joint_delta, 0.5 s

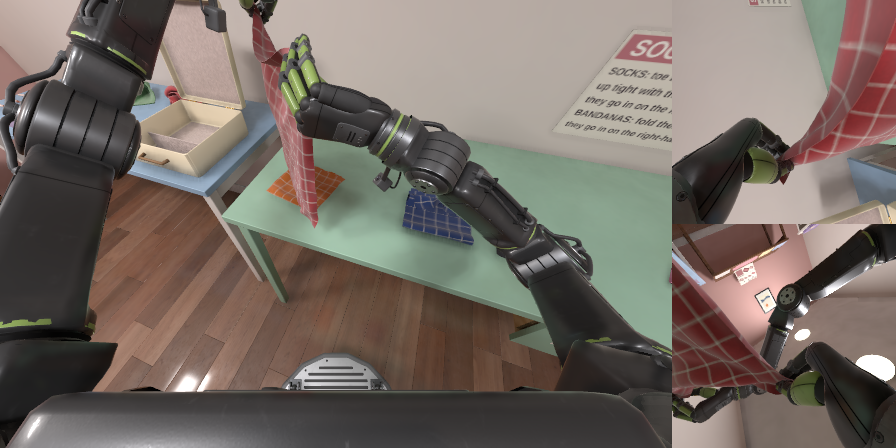R joints 56 30 -46 126 40 -17 -76, 447 48 612, 77 44 46, -49 87 0, 0, tips 16 48 123, 21 55 127, 4 51 126, -13 47 122, -27 49 110. L joints 99 17 -50 48 61 -63 -63, 750 167 617, 77 30 -57, -36 93 0, 0, tips 16 -43 125, 23 -54 127, 4 -49 125, -13 -47 122, -27 -49 110. Torso joints 396. Base. Head 0 52. Camera 99 0 720, 61 0 -79, 0 -100 0

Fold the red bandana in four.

R500505492496504515496500t504529483i497475489m502490494r500501500l500501500 L499500501500501502498500t504466482i496522490m501508496r500499500l500500500 B500500500
